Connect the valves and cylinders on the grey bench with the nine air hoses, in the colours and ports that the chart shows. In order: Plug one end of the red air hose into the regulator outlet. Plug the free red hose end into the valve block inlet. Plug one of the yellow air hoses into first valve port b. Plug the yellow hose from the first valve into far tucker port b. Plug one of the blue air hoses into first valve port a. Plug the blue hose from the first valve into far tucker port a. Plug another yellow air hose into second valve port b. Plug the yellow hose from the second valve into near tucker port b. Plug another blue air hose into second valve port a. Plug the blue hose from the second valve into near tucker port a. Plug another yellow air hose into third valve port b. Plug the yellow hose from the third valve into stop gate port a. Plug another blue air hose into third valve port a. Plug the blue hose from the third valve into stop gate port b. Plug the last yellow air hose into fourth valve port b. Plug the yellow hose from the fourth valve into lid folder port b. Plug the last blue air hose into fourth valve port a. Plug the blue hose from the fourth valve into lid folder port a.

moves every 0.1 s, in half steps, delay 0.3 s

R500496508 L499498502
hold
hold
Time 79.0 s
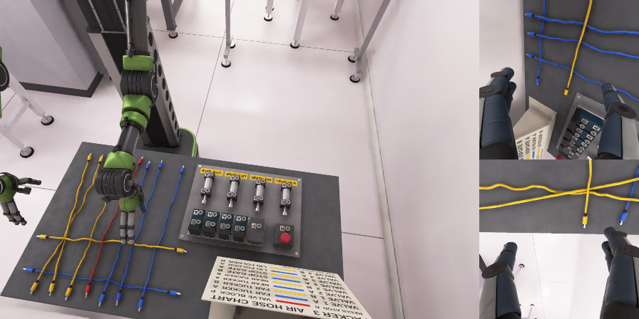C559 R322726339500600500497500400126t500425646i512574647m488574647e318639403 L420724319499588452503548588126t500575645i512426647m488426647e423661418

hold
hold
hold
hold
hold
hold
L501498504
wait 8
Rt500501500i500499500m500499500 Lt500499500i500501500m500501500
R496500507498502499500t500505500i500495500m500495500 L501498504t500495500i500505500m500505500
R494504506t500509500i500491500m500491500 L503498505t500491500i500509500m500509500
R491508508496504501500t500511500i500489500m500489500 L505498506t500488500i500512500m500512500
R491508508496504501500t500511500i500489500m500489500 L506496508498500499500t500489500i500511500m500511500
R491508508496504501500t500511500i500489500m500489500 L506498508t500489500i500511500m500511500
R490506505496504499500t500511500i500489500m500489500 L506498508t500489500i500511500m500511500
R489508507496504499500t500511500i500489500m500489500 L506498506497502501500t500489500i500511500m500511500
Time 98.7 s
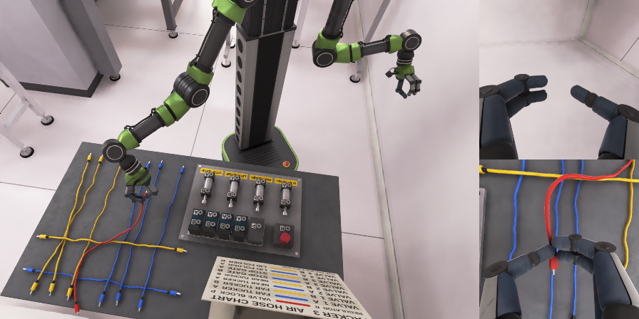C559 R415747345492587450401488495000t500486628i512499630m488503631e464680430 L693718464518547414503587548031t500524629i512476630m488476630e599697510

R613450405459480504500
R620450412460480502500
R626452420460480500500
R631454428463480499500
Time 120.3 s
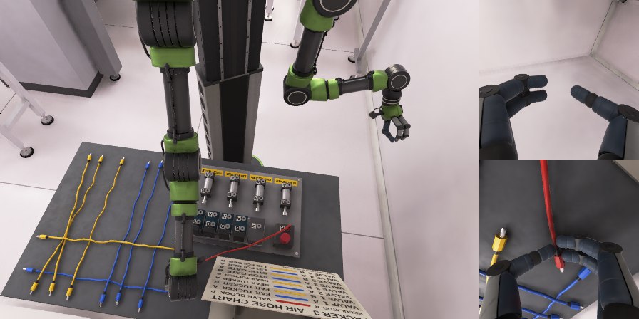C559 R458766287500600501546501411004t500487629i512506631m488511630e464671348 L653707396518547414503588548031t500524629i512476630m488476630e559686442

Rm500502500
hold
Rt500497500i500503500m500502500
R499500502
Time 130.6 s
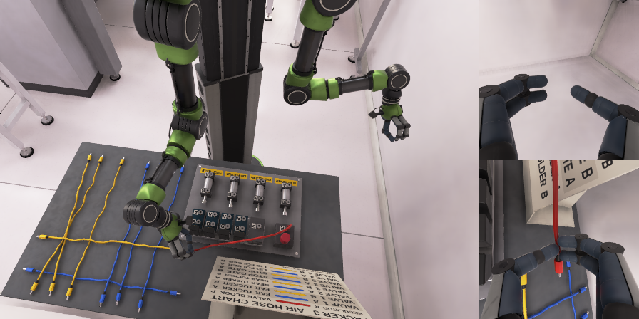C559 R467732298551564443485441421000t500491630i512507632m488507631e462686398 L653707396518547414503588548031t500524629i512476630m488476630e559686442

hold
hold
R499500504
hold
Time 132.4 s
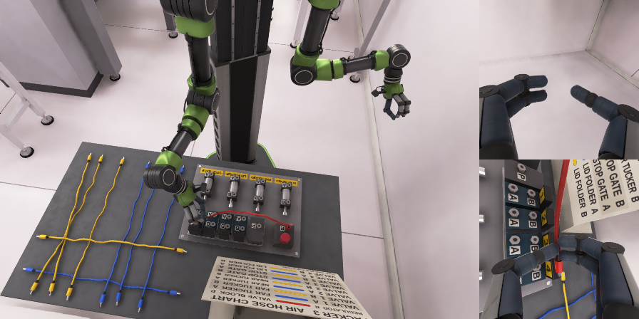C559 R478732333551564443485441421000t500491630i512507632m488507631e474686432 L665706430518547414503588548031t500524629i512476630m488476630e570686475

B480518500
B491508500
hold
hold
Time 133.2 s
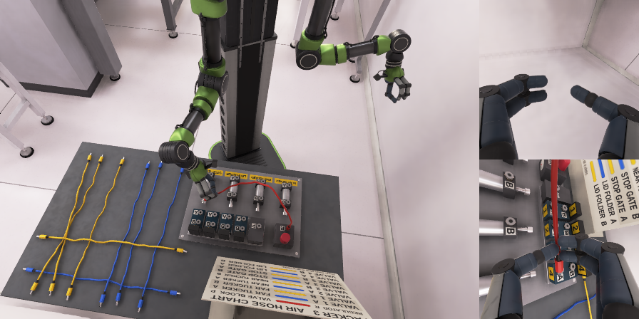C559 R483733349551564443485442420000t500491630i512507631m488507631e479686449 L670706446518547414503587549031t500524629i512476630m488476630e576686492

hold
hold
hold
hold
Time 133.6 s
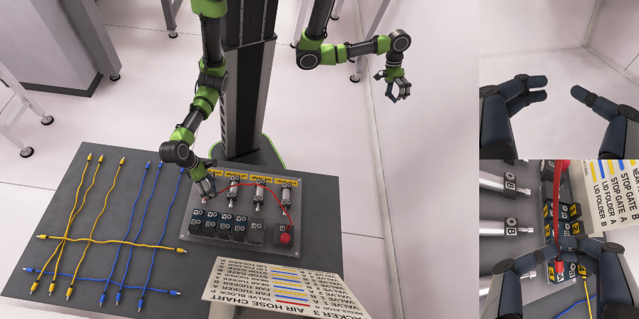C559 R484732350551564443485441420000t500491630i512507631m488507631e479686449 L670707447518547414503588548031t500524629i512476630m488476630e576686492

hold
hold
hold
hold
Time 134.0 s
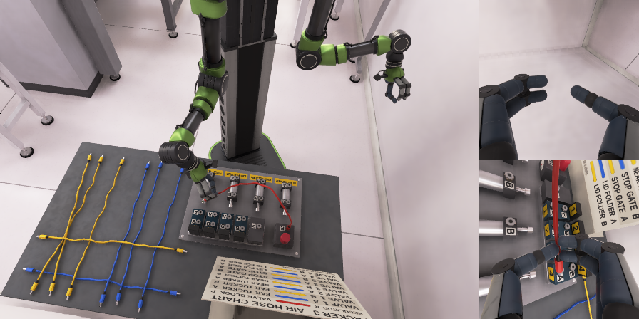C559 R484733349551564443485441420000t500491630i512507631m488507631e479686449 L670707447518547414503587548031t500524629i512476630m488476630e576686492

hold
R506494527498506485500
R516490551495514469500
R535488557492522451500
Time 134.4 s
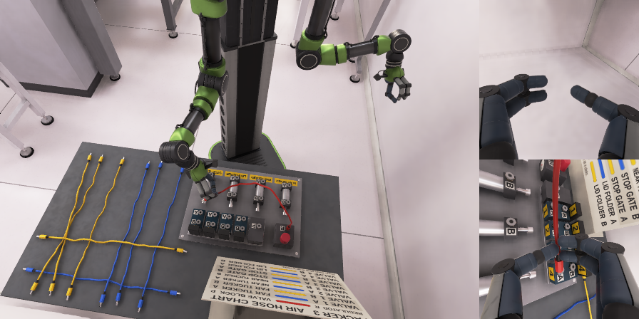C559 R484732350551564443485441420000t500491630i512507631m488507631e479686449 L670707447518547414503588548031t500524629i512476630m488476630e576686492

R553488539488528444500
R579490495487532440500
R600492454486534439500
R614488423486536437500
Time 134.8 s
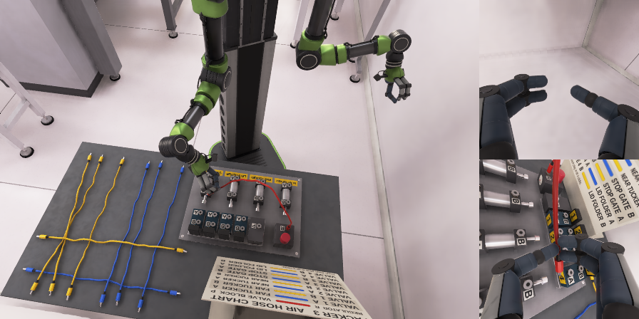C559 R488731356557551436465444425000t500491630i512507632m488507631e483686458 L670706447518547414503588548031t500524629i512476630m488476630e576686492

R620482410486538437500
R617468409489538436500
R609460413495540436500
R597472417501538437500
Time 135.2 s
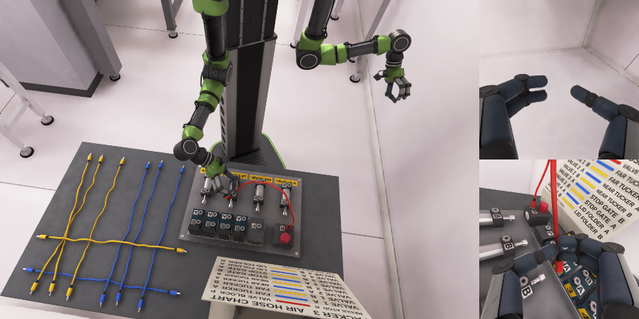C559 R506728346556526422435456438000t500491630i512507631m488507631e482685461 L670707447518547414503588548031t500524629i512476630m488476630e576686492

R583494423507536444500
R559524439508528461500
R538542453507518477500
R521552467
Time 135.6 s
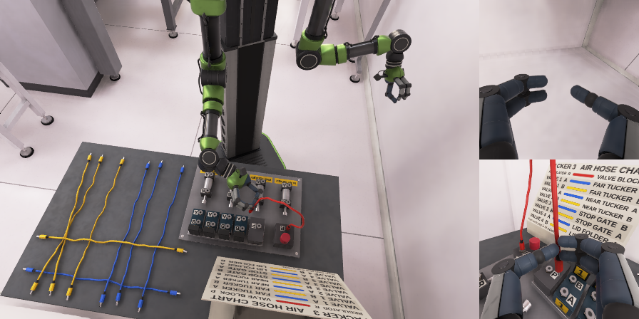C559 R522723332544508410412482456000t500491630i512507631m488507631e479686455 L670707447518547414503588548031t500524629i512476630m488476630e576686492

R512550474
R507536485501500498500
hold
hold
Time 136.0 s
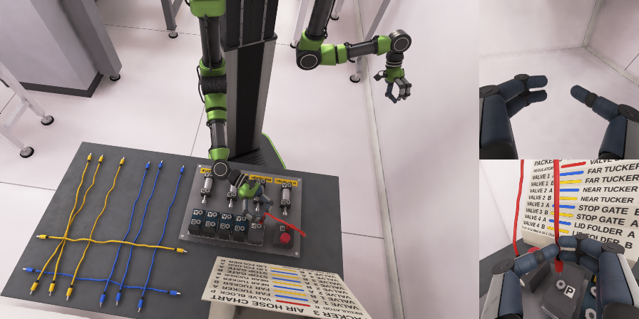C559 R527731325537506407408493463000t500491630i512507631m488507631e480686446 L670707447518547414503588548031t500524629i512476630m488476630e576686492

hold
hold
hold
hold
R498498499
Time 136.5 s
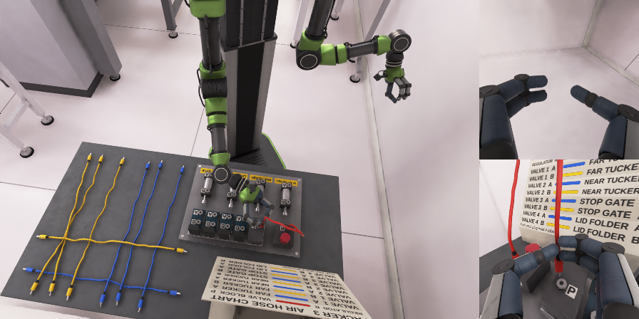C559 R527733324537506407408493462000t500491630i512507631m488507631e480686444 L670707447518547414503588548031t500524629i512476630m488476630e576686492

R499498497
hold
hold
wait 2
R496510505505500506500
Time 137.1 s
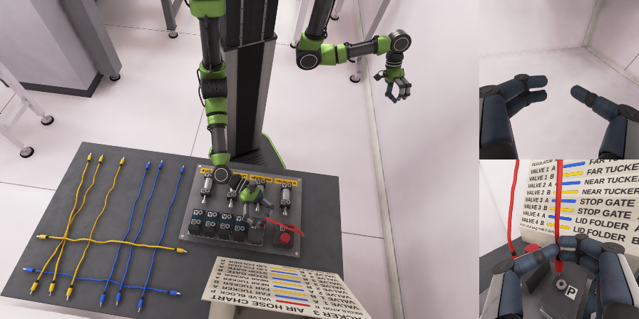C559 R527733324537506407408493462000t500491630i512507631m488507631e480686443 L670707447518547414503588548031t500524629i512476630m488476630e576686492

R493520508508500509500
R491524508
R494520505
R498516499
R500516500502500501500
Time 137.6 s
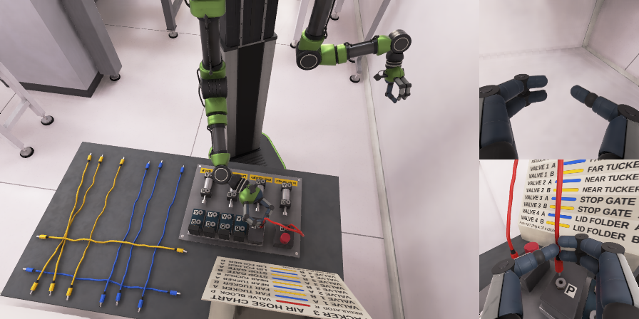C559 R527735324537510408408492462000t500491630i512507631m488507631e480686444 L670707447518547414503588548031t500524629i512476630m488476630e576686492

R501516498
R501518498
R501516498
R499520502t500505497i500495497
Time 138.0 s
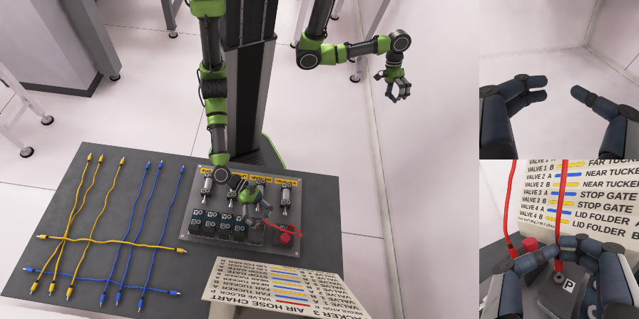C559 R527737324537511408408491462000t500491630i512507632m488507631e480686442 L670707447518547414503588548031t500524629i512476630m488476630e576686492

R498524506i500494497m500496498
R497528510t500505497m500495497
R496532511m500494497
R496536513t500506496i500497499
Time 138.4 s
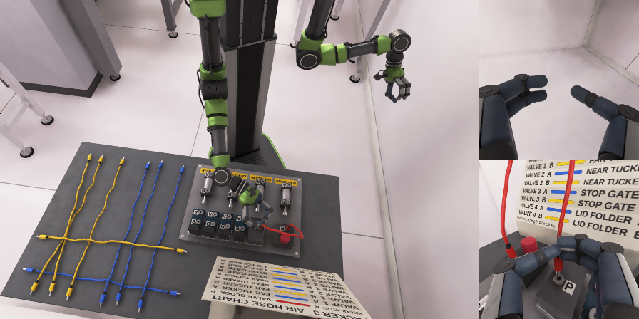C559 R527738323537510408408491462000t500494629i512504630m488507631e481686440 L670707447518547414503588548031t500524629i512476630m488476630e576686492

R495540515t500507495i500496498m500493496
R494544519
R493546523t500508494i500496498m500492496
R492548525
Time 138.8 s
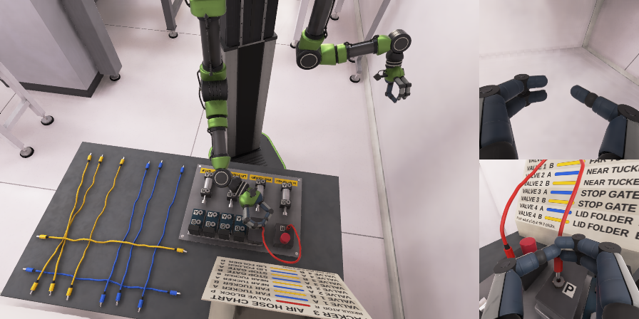C559 R527738322537509408408491462000t500494630i512503630m488507631e481685438 L670707447518547414503588548031t500524629i512476630m488476630e576686492

R492548527t500509493i500495497m500491495
R492548527
R492548527t500510491i500495496m500490495
R494546525
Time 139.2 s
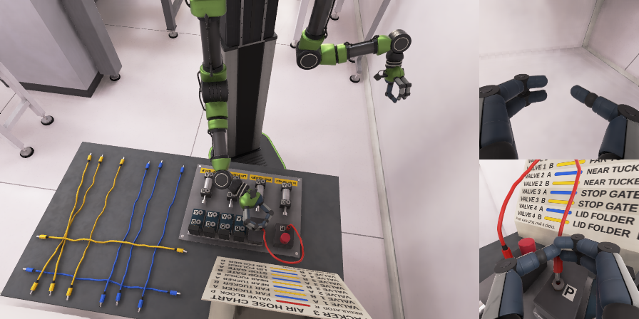C559 R528739321537508407408490462000t500494631i512502630m488507631e481685437 L671707447518547414502588548031t500524629i512476630m488476630e576686492

Rt500503497i500499499m500496498
Rt500505497i500497499m500496498
R499494502t500506496i500496498m500495497
R499494504t500507496i500495498
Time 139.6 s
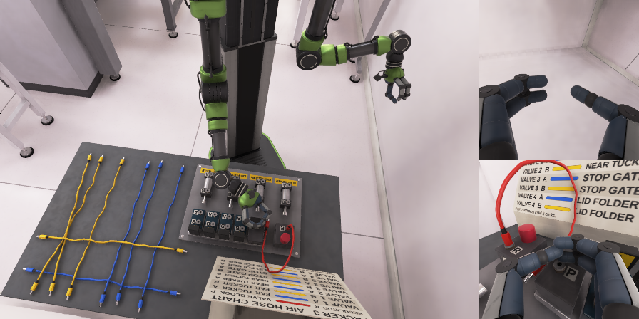C559 R527745324537512408408491462000t500497627i512502629m488503629e481685437 L670707447518547414503587548031t500524629i512476630m488476630e576686492

hold
Ri500496498
Rt500505497m500496498
Ri500497498
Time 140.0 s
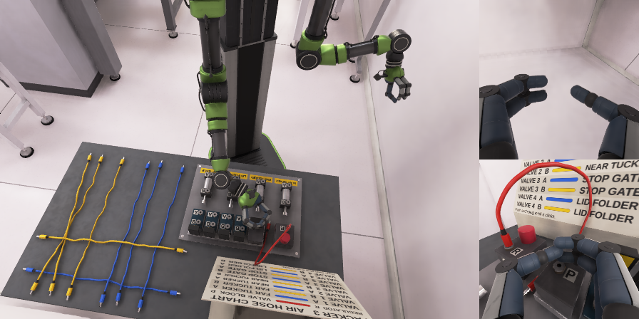C559 R527744324537512408408491462000t500497628i512502629m488503629e481685438 L670706447518547414503588548031t500524629i512476630m488476630e576686492

hold
hold
Rt500506496i500496498
hold
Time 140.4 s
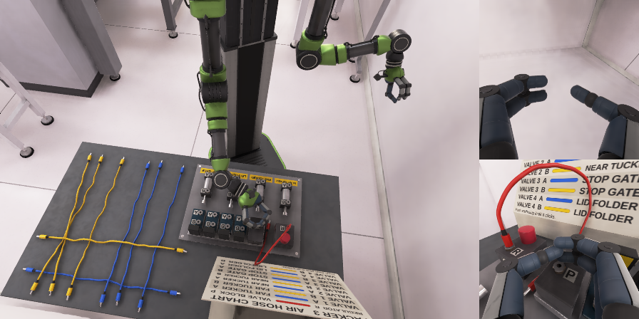C559 R527744324537512408408491462000t500497628i512502629m488503630e481685438 L670706447518547414503588548031t500524629i512476630m488476630e576686492

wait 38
R517480505494488506500
R536458511487478515500
R555430517478466523500t500502498i500499499m500499498
R562414523472458529500t500498500i500503501m500502500
R556402528467454532500t500487501i500512501m500511500
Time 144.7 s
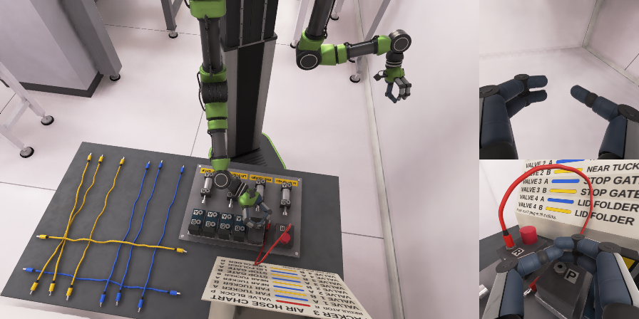C559 R529742324541510409410488458000t500497628i512502629m488503630e481685438 L670707447518547414503588548031t500524629i512476630m488476630e576686492

R548400534467454532500t500494501i500506501m500505501
R542400532469456532500t500488501i500512501m500512501
R541402530470460535500t500496501i500504501m500505501
R542404526472462535500t500489501i500512501m500512501
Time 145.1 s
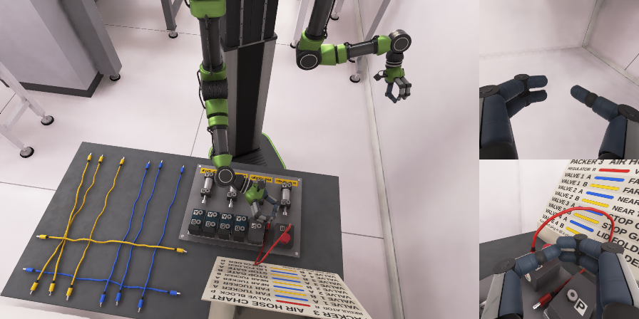C559 R539728329560505420426466442003t500489629i512509630m488509630e481686442 L670707447518547414503588548031t500524629i512476630m488476630e576686492

R543406522474464538500t500483500i500517500m500517500
R540410519477468535500t500480504i500520504m500520504
R535420515480472531500
R522444511487482521500
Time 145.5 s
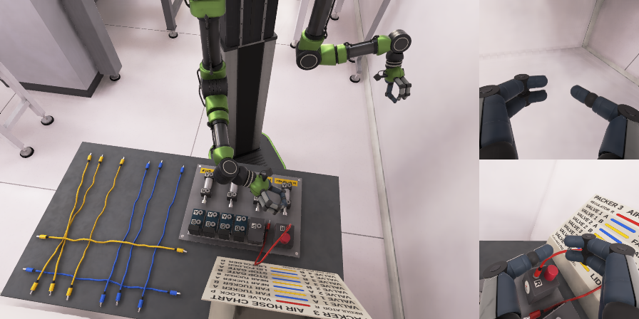C559 R546712333575506434448443436025t500478630i512520631m488520631e481686443 L670707447518547414503588548031t500524629i512476630m488476630e576686492

hold
R503488505
hold
hold
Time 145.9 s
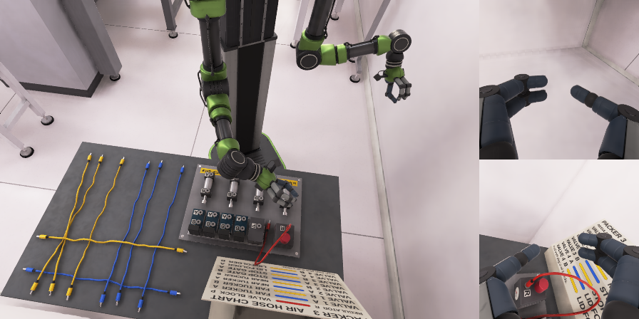C559 R551702335581512443465431436054t500464633i512534634m488535635e481686440 L670707447518547414503588548031t500524629i512476630m488476630e576686492

hold
B503498500
B510491500
B521481500
B531472500
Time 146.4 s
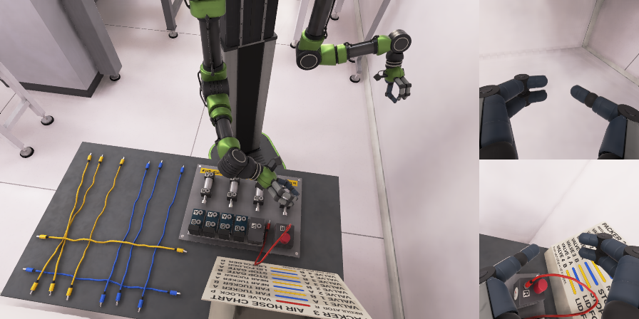C559 R551702336581512443466431436054t500464634i512535635m488535635e481686440 L670707447518547414503588548031t500524629i512476630m488476630e576686492

B540465500
B545460500
B548457500
B546458500
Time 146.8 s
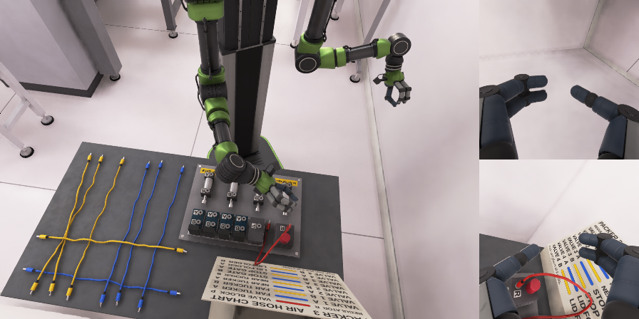C559 R547701325581512443465431436054t500464634i512535635m488535635e476686426 L667706436518547413502588548031t500524629i512476630m488476630e571686478

B542463500
B535470500
B525478500
B514487500
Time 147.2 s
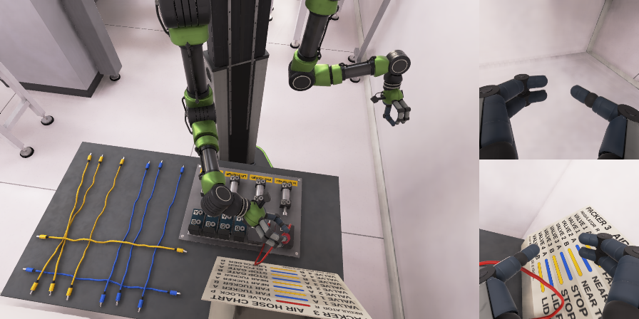C559 R539702299581512443465432436054t500464634i512535635m488535635e468686402 L658707410518547414503587549031t500524629i512476630m488476630e563686454

hold
hold
hold
hold
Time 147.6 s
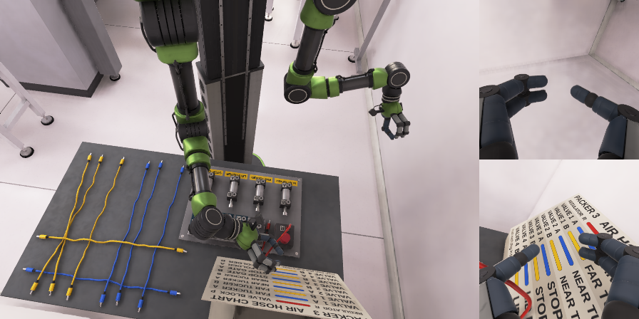C559 R534702287581512443465432436054t500464634i512535635m488535635e465686393 L653706398518547414503587549031t500524629i512476630m488476630e560686445

hold
hold
hold
hold
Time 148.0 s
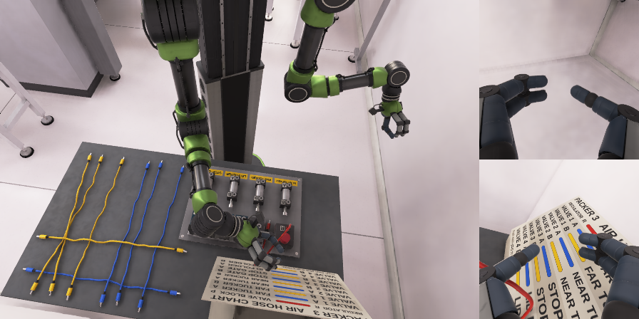C559 R535701289581512443465431436054t500464634i512535635m488535635e465686393 L654707400518547414502588548031t500524629i512476630m488476630e560686445

hold
hold
hold
hold
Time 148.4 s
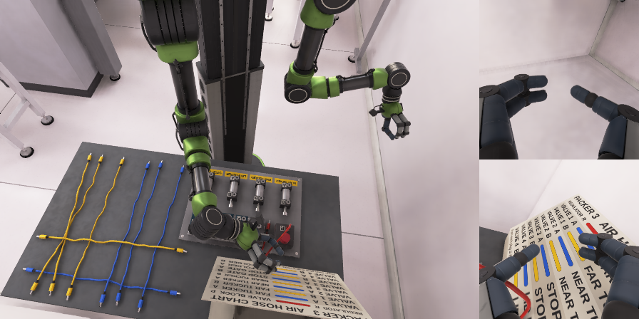C559 R535702288581512443465431436054t500464634i512535635m488535635e465686393 L654707399518547414503587548031t500524629i512476630m488476630e560686445

hold
R499498516494494519500
R501498532488488538500
R500498548483484555500
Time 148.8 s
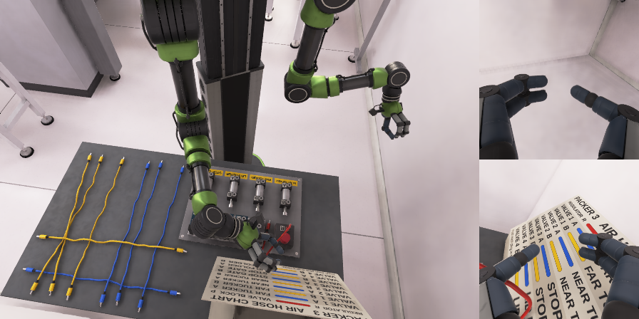C559 R535702288581512443465431436054t500464634i512535635m488535635e465686393 L654707400518547414503588548031t500524629i512476630m488476630e560686445

R496500553480484563500
R487504561482484566500
R477506566483484568500
R464508577485486569500
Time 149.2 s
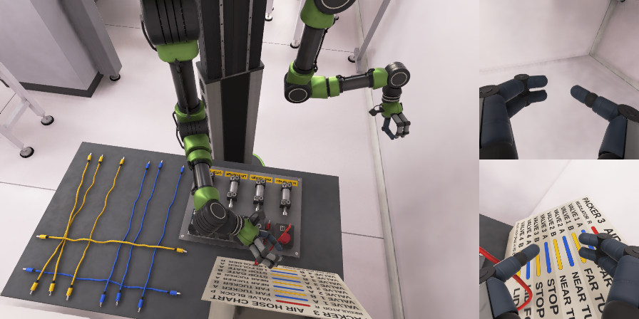C559 R535702293581525447484422439054t500464634i512535635m488535635e465686395 L654707399518547414503588548031t500524629i512476630m488476630e560686445

R455508582485488569500
R461518570488490565500
R478530550490492560500
R501540517493494542500
